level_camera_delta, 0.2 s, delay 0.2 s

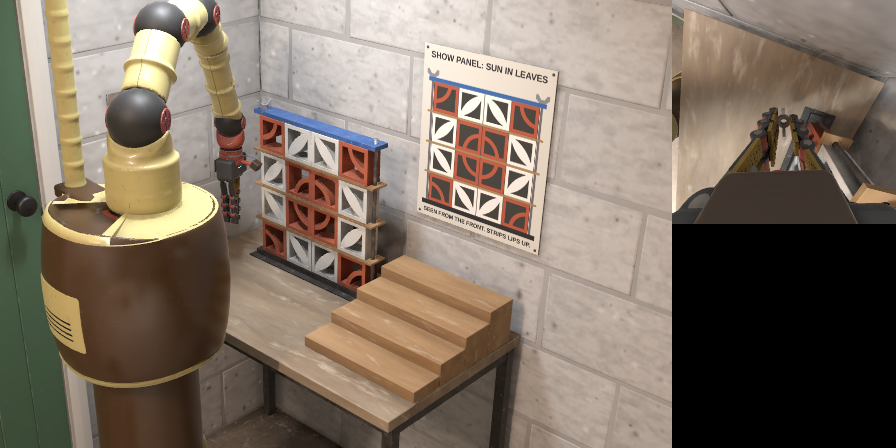R -283 1101 2476, 0 100 1, 39 -1 92, 18. Base. Camera 1255, 0 41 91, 100 -1 0

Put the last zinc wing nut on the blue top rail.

R551424451499495499491 B500500500
